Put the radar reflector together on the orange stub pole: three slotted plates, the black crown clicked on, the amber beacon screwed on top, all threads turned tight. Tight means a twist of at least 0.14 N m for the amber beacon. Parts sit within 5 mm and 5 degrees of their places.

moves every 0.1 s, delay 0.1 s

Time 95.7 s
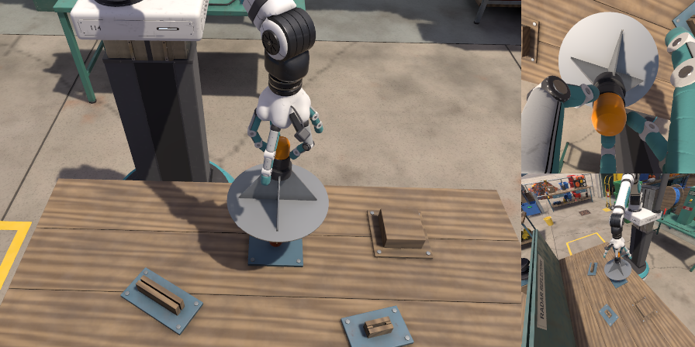C548 R512657406500600500420500560046t500469646i595469642m518525646r482525646l404469642e451550477

Ri513496490l488497492
Rt500499500i508497493l490497492
R498499501500490500500
R498499501500470500500i503499498l497499497
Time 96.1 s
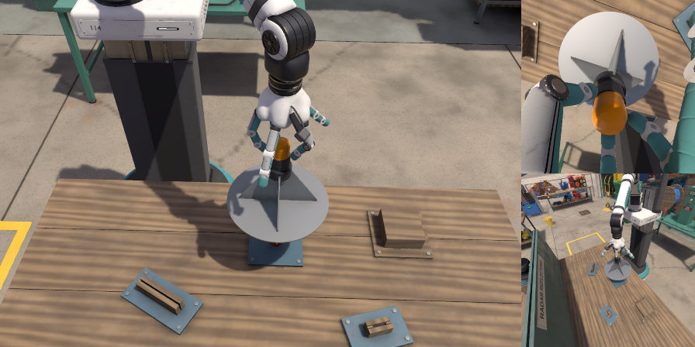C548 R512657406500600500419500559049t500467646i610464631m519526647r481526646l390464632e451550477

R499499501500454500500l496499496
R499498502500448500500i501500499l496499496
R499498502500447500500
R499499501500447500500l498499498
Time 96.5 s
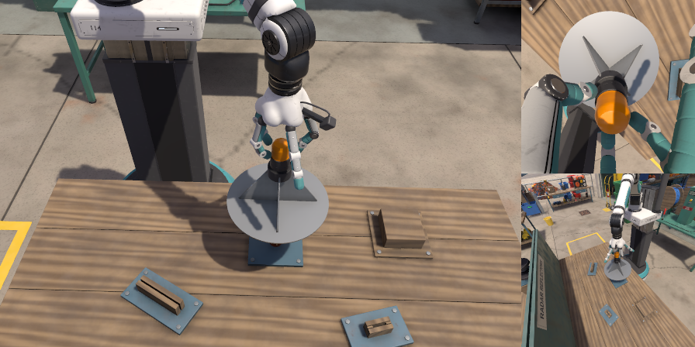C548 R512657407500600500400500496049t500467646i612464630m519526647r481526646l390465632e451550477

R499499501500447500500
R499499501500447500500
R499498501500447500500l496499496
R499499501500447500500
